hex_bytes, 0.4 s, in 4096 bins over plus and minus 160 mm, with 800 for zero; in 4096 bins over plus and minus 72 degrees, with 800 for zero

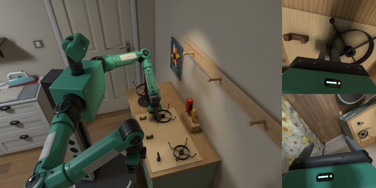R -62 721 444, 0 100 -1, 15 1 99, 110. L 50 1174 1173, -1 100 0, 97 1 23, 20. Base. Camera 1195, -4 62 79, 100 6 0

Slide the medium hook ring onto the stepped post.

8017FB802800800800000800800800800800800D23800800800
